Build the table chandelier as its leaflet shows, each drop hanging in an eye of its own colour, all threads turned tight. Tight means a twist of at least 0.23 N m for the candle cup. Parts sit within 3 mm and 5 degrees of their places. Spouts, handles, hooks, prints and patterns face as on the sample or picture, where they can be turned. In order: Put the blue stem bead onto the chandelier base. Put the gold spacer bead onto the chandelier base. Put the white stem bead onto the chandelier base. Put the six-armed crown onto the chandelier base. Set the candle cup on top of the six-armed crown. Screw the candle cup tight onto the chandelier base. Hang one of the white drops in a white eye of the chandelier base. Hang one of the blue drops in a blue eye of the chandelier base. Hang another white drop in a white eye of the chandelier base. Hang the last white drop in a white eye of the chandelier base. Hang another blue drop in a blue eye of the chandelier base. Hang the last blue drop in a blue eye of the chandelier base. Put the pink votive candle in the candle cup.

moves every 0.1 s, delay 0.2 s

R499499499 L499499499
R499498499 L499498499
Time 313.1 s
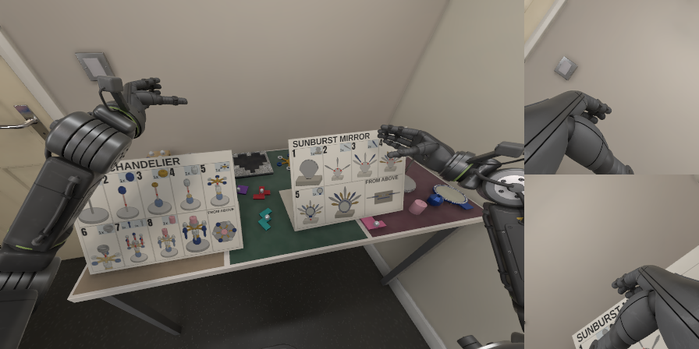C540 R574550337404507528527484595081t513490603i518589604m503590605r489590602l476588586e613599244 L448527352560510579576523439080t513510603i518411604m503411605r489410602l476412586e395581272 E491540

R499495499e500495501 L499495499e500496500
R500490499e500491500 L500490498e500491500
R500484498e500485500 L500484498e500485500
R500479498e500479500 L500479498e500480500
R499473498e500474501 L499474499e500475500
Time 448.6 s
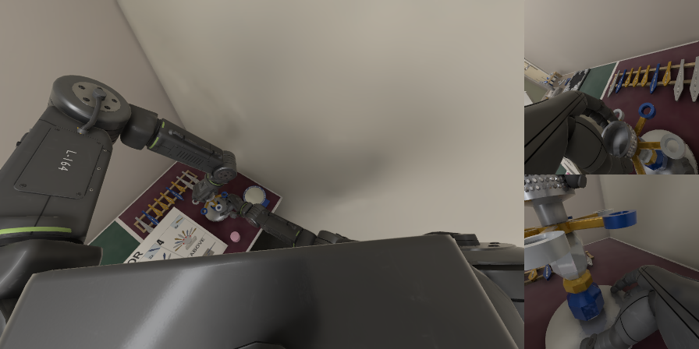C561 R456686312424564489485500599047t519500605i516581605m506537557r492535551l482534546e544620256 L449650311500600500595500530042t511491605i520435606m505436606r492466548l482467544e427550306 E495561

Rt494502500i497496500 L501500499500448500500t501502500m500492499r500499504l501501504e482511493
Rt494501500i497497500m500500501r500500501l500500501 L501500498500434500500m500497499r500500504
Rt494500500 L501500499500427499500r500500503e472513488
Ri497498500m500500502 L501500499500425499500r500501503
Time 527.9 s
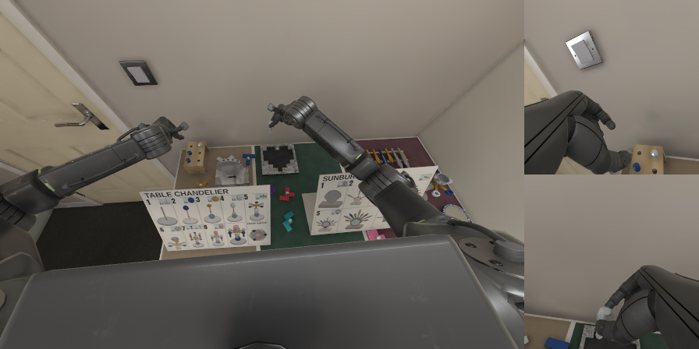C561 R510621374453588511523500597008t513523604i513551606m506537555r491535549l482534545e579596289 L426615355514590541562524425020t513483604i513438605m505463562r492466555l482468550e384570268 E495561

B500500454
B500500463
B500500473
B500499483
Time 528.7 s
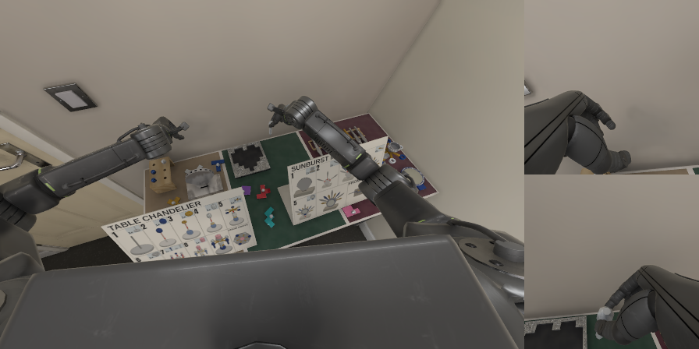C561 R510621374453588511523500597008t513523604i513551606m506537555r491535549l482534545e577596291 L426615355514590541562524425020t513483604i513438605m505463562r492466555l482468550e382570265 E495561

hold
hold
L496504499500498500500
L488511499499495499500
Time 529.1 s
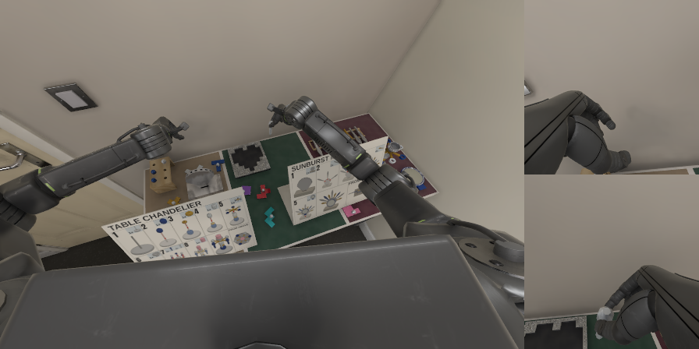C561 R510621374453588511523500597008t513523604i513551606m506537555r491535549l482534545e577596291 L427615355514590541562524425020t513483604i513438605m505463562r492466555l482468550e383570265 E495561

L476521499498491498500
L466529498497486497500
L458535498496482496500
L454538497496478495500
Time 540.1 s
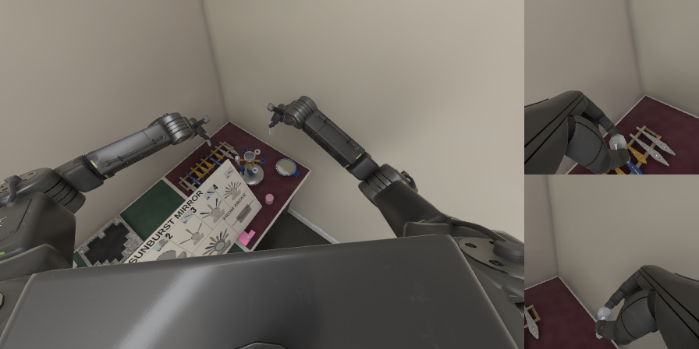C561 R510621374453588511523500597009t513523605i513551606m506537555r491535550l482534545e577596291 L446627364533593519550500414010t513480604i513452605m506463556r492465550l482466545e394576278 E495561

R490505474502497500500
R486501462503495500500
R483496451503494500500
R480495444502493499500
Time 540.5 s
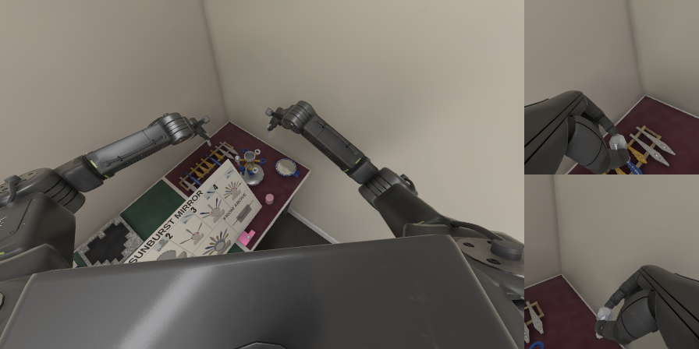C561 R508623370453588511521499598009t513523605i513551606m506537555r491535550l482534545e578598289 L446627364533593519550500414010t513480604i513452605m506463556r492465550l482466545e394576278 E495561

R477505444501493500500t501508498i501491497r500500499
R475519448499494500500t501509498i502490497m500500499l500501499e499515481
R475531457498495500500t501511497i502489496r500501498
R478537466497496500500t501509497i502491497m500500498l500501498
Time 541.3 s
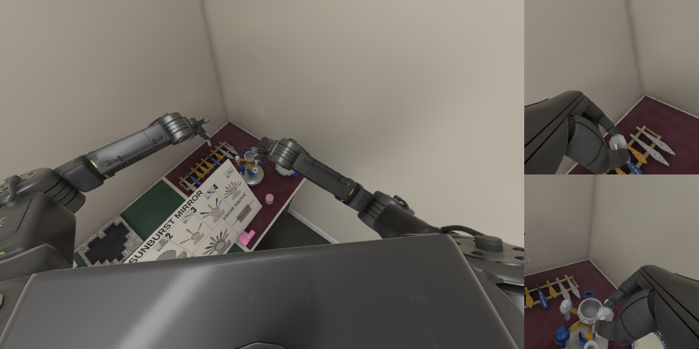C561 R495633344452588506511499599009t513523604i514551605m506537554r491536548l482535543e578607278 L446627364533593519550500414010t513480604i513452605m506463556r492465550l482466545e394576278 E495561

hold
hold
R501500499
hold
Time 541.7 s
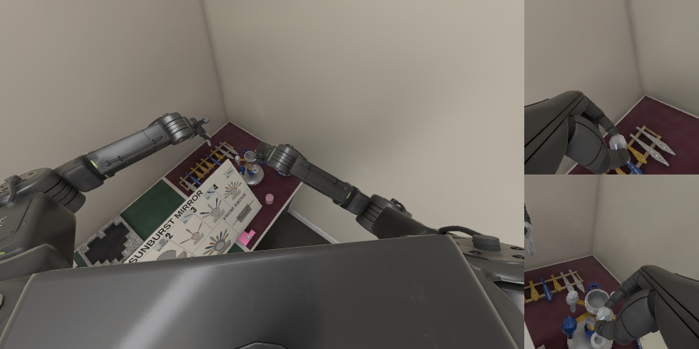C561 R494637342452588504509500600009t514523605i514551605m506537555r492535549l482534544e577608276 L446627364533593519550500414010t513480604i513452605m506463556r492465550l482466545e394576278 E495561

R501500499
R501504501500500499500
R501510502
R501515502
R500518500
R501522499
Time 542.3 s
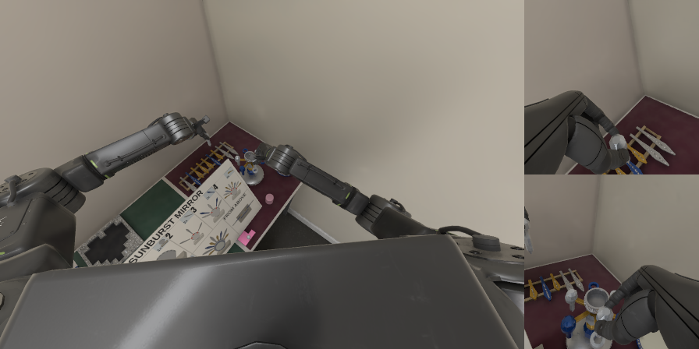C561 R494638342453588504510500600009t514523605i514551605m506537555r492535549l482534544e577608276 L446627364533593519550500414010t513480604i513452605m506463556r492465550l482466545e394576278 E495561

R500524499
R501529499e496503496
R501531499
R501529499
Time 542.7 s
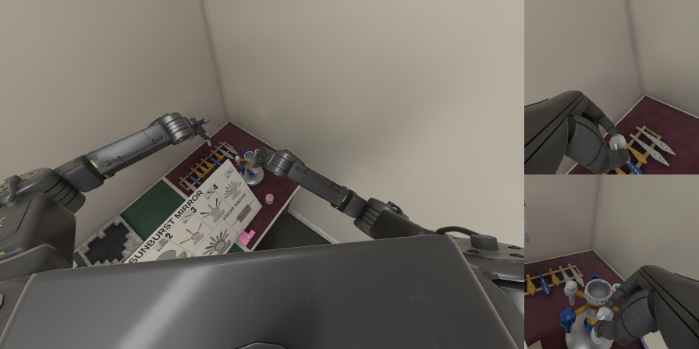C561 R494646343453588504509500600009t514523605i514551605m506537555r492535549l482534544e576610274 L446627364533593519550500414010t513480604i513452605m506463556r492465550l482466545e394576278 E495561

R501523499
hold
hold
R500502499
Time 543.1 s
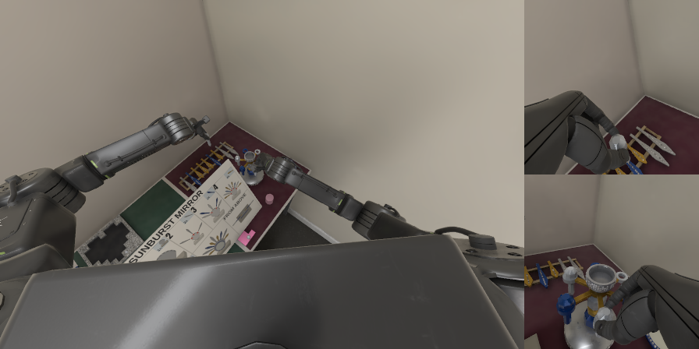C561 R494655343453588504509501600009t514523605i514551605m506537555r492535549l482534544e574611273 L446628364533593519550500414010t513480604i513452605m506463556r492465550l482466545e394576278 E495561

hold
hold
Rt500508498i500493498l500500501
Rt500507499i500494499
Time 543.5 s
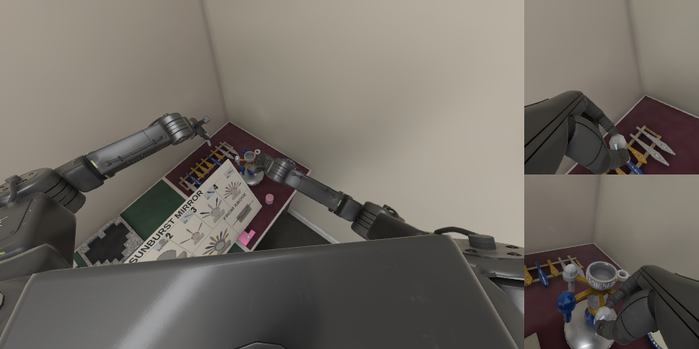C561 R494655343453588504509500600009t514523605i514551605m506537555r492535549l482534544e574611273 L446628365533593519550500414010t513480604i513452605m506463556r492465550l482466545e394576278 E495561

R501500499t500502500i500498500l500501500
R501499499t500499500i501500500l500500499 L501498499
Rt500498500i500501500
R501499499t500498500i500502500 L502499499
R501493499t500498500i500503500 L508502500
R502484499t500495500i500508500m500500501r500500501l501500501 L518504501
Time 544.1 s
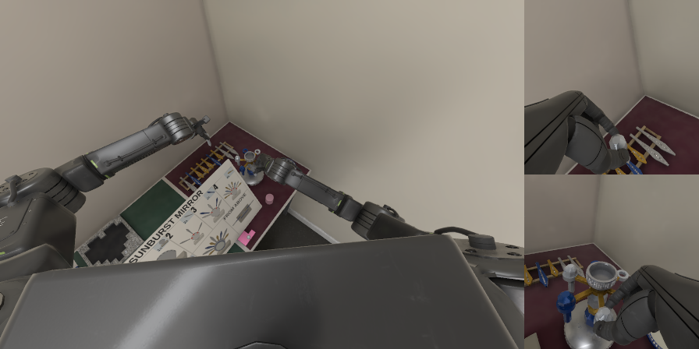C561 R494655343453588504509500600011t514521605i513552606m506537555r491535549l482534544e574611272 L446627365533593519550500414010t513480604i513452605m506463556r492465550l482466545e394576278 E495561

R507471502500502501500t499495500i500509500m500499503r500499503l500500501 L534500505499501500500
R514460505500504502500t499497500m500499504r500499504l501499504 L550493509499502499500
R525453510501506503500m499500505r500499504l500499504e522488508 L563487511499504499500e538504531
R536451514501507503500r500500503 L571487510499505499500e543502533
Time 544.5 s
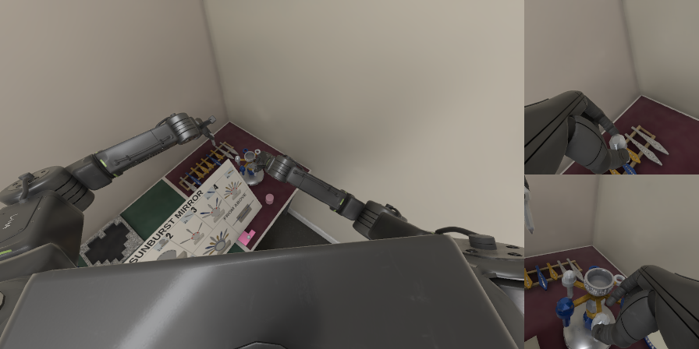C561 R495650343452588505510500599019t514517605i513560606m506537557r492534551l482534545e575611273 L452628365533593518550499413010t513480604i513452605m506463556r492465550l482466545e397578280 E495561

R543452517501508504500i499500500m500500503 L575495505500507500500e546505530
R548453518501509504500r500500502l500500501 L575506501500508500500e549509525
R550455519501510505500m500500501r500500501 L570518496501510501500e547514517
R550456519501510504500l501500501 L563527493502510501500e544516511
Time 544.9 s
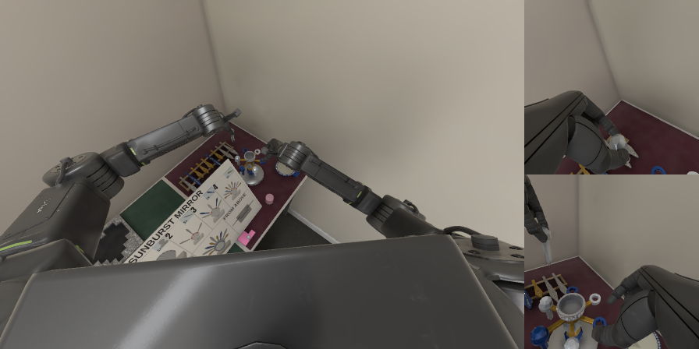C561 R505635348450586509518500598020t513516605i513562606m505536562r492534554l482533549e582606275 L473625368534593515545498411010t513480604i513452605m506463556r492465550l482466545e409579289 E495561

R548459519501509504500 L548529493502509500500t500493499i501507498
R544462518501508504500 L533527494t500492499i501508497m500500499r500500499l500500499
R536469515501506503500 L518518496501504500500t501490499i502509497m500500498r499499498
R526476510501504502500 Lt501489498i502510496l500499498
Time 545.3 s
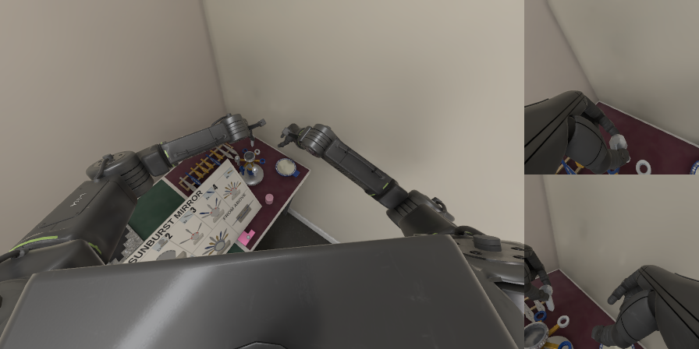C561 R519624353448584515527500596020t513516605i512562606m505537562r492534555l482533550e592600275 L490632367535593513537499407010t513480604i513452605m506463556r492465550l482466545e422583293 E495561

R515485505 Lt501493499i501507498
R507491502 Lt500495499i500505498
R502496500 L499500498t501495499m500500501r500500501l500500501
Lm500500502r500501502
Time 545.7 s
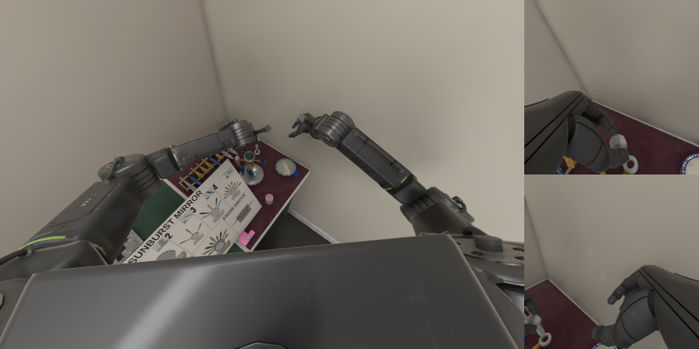C561 R529615358446582518532500595020t513516605i512562606m505537562r492534555l482533550e598595275 L495637366535593513533500406010t512480605i514452605m506463554r491464548l482465543e426586293 E495561

Ll500501502
hold
hold
hold
hold
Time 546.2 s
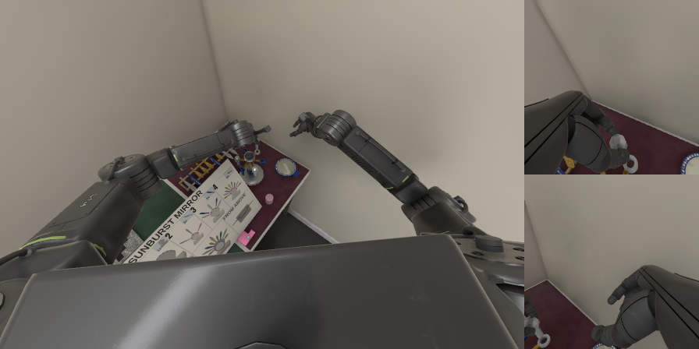C561 R529614358446582518533500595020t513516605i512562606m505537562r492534555l482533550e598595275 L495637366535593513533500406010t513480605i513452605m506463556r491465550l482466545e426586293 E495561

R498499498 L498499499
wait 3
R499499499
hold
hold
L499504501499500499500
L499509502498500498500
L499514502
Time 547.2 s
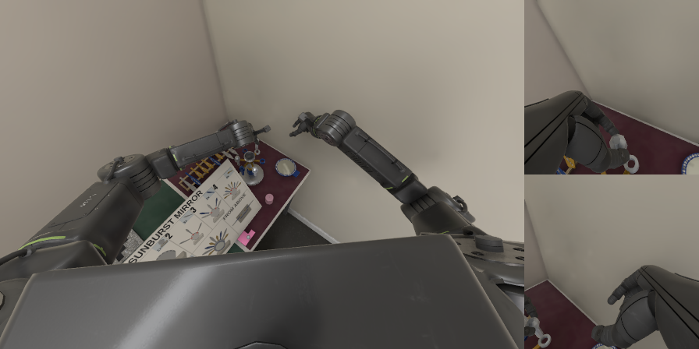C561 R529614358446582518532500595020t513516605i512562606m505537562r492534555l482533550e598595275 L494637366535593513533500406010t513480605i513452605m506463556r491465550l482466545e426586293 E495561

L500518501
L500522500
L500525499
L499529499
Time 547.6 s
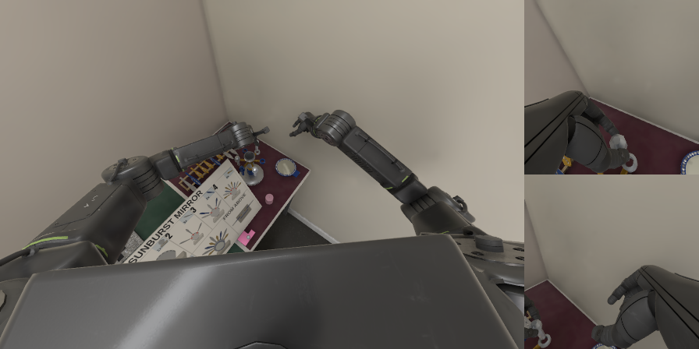C561 R529614358446582518533500595020t513516605i512562606m505537562r492534555l482533550e598595275 L494642367537592511533498406010t513480605i513452605m506463556r491465550l482466545e427587293 E495561

L499532498e512509497
L499529498
L499522498
L499513499
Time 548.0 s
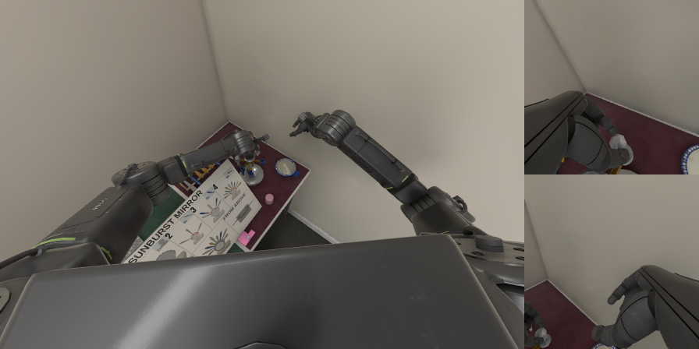C561 R529614358446582518533500595020t513516605i512562606m505537562r492534555l482533550e598595275 L495651367537592511533498406010t513480605i513452605m506463556r491465550l482466545e430590291 E495561

hold
hold
hold
hold
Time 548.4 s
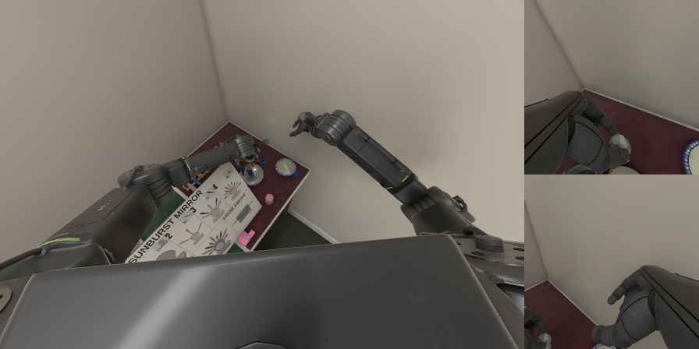C561 R529614358446582518533500595020t513516605i512562606m505537562r492534555l482533550e598595275 L494655367537592511533498406010t513480605i513452605m506463556r491465550l482466545e432592291 E495561

Lt500497499i501502499
Lt499500500i500501500
L499499499t500501500i500499500
L499498499t500502500i499498500
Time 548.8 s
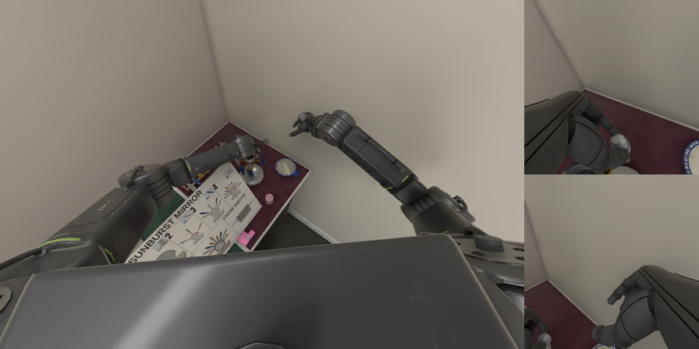C561 R529614358446582518533500595020t513516605i512562606m505537562r492534555l482533550e598595275 L495655367537592511533498406010t513480604i514452605m506463556r491465550l482466545e432592291 E495561

L499492499t500502500
L497484499t500503500i499497500
L488473500t500505500i500489500m500500502r500500502l500500501
L475466501500499500500t500503500m500501504l501501502
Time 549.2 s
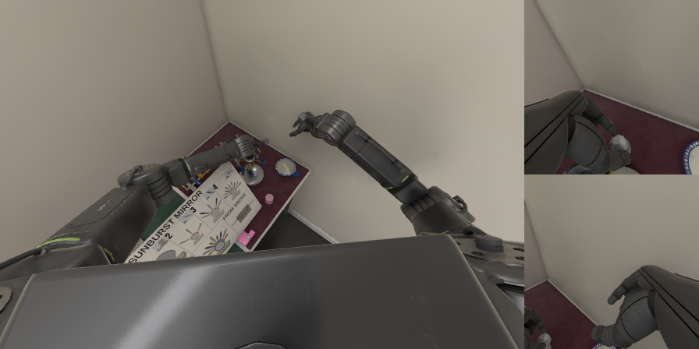C561 R529614358446582518532500595020t513516605i512562606m505537562r492534555l482533550e598595275 L494655367537592511533498406013t513482605i513450605m506463556r491465550l482466545e432591291 E495561

L459463504501498500500t500499500m500500504l501501503
L448465505501497500500i500496500m499500504r500500502l501501503e457480496
L443469506501497501500
L444473506501498501500m500500502r500500502
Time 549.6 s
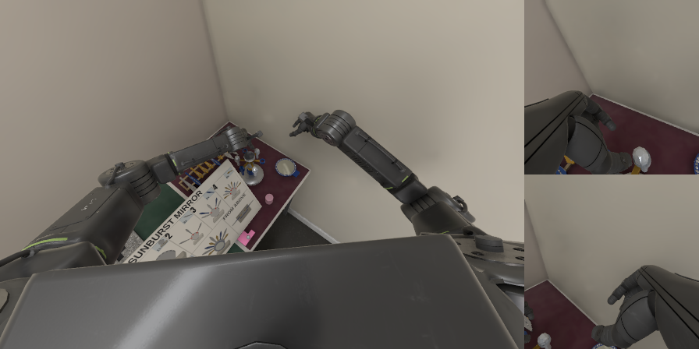C561 R529614358446582518532500595020t513516605i512562606m505537562r492534555l482533550e598595275 L487645368536592512535498406021t513485605i513439605m506463559r491465552l482467548e425588291 E495561

L453478505r500500502l500500501
L464483503m500500501l500500501
L478489501
Lr500501501
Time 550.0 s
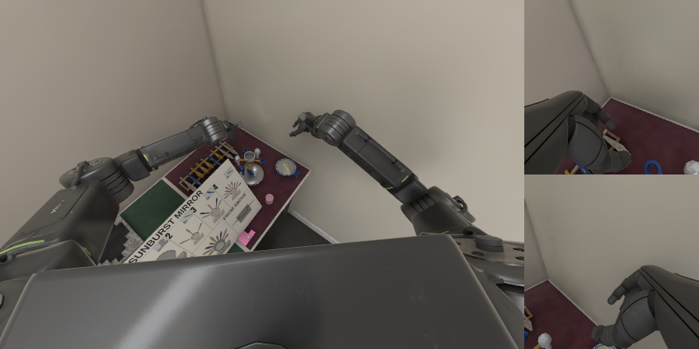C561 R529614358446582518532500595020t513516605i512562606m505537562r492534555l482533550e598595275 L471637370536592514537500407020t513483605i513438605m505463562r491465554l482467549e412583289 E495561

L496498499500499500500
L499499499
hold
hold
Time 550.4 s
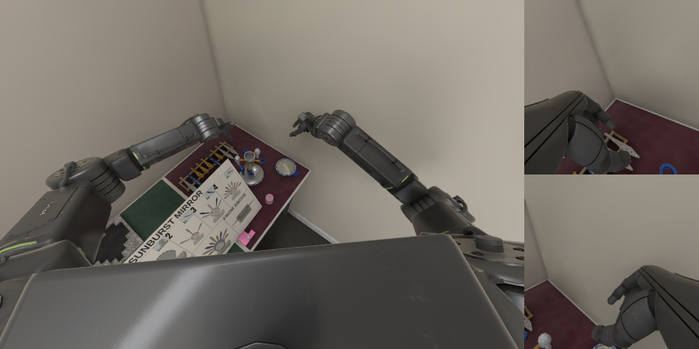C561 R529614358446582518532500595020t513516605i512562606m505537562r492534555l482533550e598595275 L467635371535593514537500407020t513483605i513438605m505463562r491466555l482467550e409581288 E495561

B500500501
B498502508
B496506520
B492511535
B489515548
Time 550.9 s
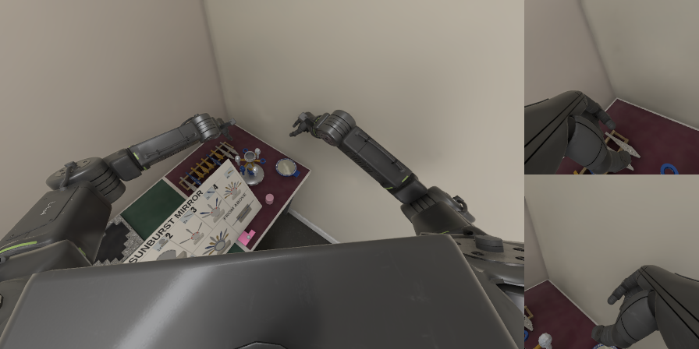C561 R529614358446582518532500595020t513516605i512562606m505537562r492534555l482533550e598595275 L467635371535593514538500407020t513483605i513438605m505463562r491466555l482467550e408581287 E495561

B486518559
B485520568
B483522573
B482522575
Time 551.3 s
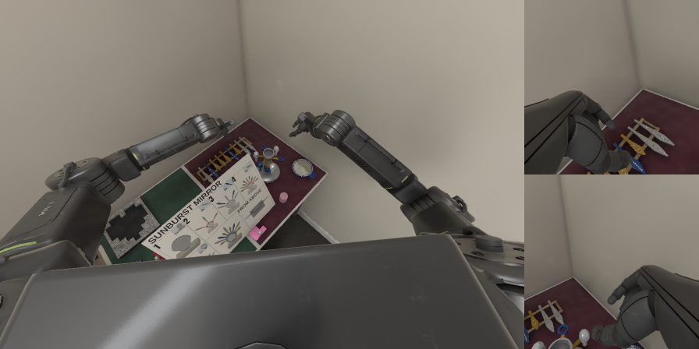C561 R528614357446582518532500595020t513516605i512562606m505537562r492534555l482533550e595595276 L466635370535593514538499407020t513483605i513438605m505463562r491466555l482467550e405581284 E495561

B483522573
B484520569
B486518562
B488515552
